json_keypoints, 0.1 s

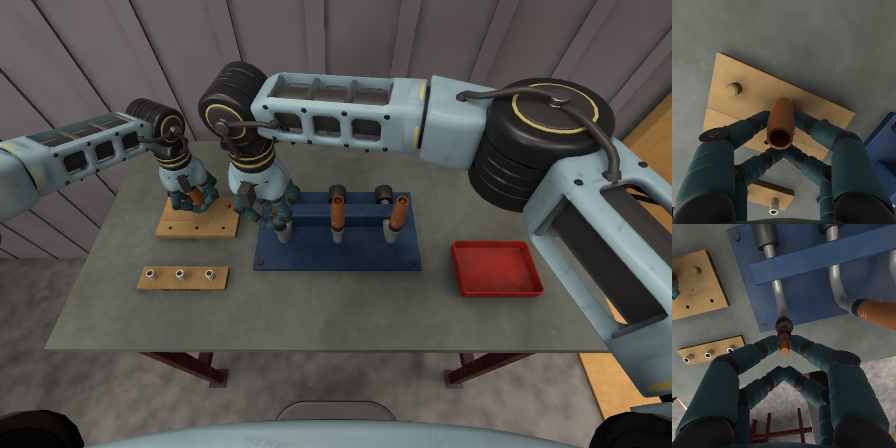R 438 115 181, 0 0 -100, -22 -98 0, 5, tips 19 -10 129, 19 11 130, -19 5 127, -19 -5 127. L 560 311 52, -1 2 -100, 39 -92 -2, 16, tips 19 14 130, 19 -18 131, -19 -5 126, -19 5 126. Base. Head 0 57. Camera 125 4 632, 55 0 -84, 0 -100 0
{"right": {"points": [438.4, 115.4, 300.8, 440.6, 127.2, 180.8, 435.3, 103.1, 180.8], "thumb": [18.6, -9.7, 129.4], "index": [18.6, 11.1, 130.2], "middle": [-18.6, 4.7, 127.4], "ring": [-18.6, -4.7, 127.4]}, "left": {"points": [560.1, 308.3, 171.9, 566.4, 294.3, 51.6, 552.6, 327.3, 52.3], "thumb": [18.6, 13.8, 129.9], "index": [18.6, -18.2, 130.6], "middle": [-18.6, -5.0, 125.6], "ring": [-18.6, 4.5, 125.6]}, "base": [0.0, 0.0, 0.000], "head": [0.003, 0.990]}

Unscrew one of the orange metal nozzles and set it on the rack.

{"right": {"points": [440.6, 102.4, 302.2, 436.1, 110.8, 182.2, 444.5, 92.7, 182.2], "thumb": [18.7, 16.3, 112.5], "index": [18.6, -29.3, 97.4], "middle": [-18.6, -27.6, 101.0], "ring": [-18.6, 27.6, 101.0]}, "left": {"points": [560.1, 307.8, 172.4, 563.7, 300.6, 52.2, 555.5, 320.2, 52.6], "thumb": [18.6, -15.3, 113.3], "index": [18.6, 26.7, 96.6], "middle": [-18.6, 23.6, 104.0], "ring": [-18.6, -24.2, 103.5]}}
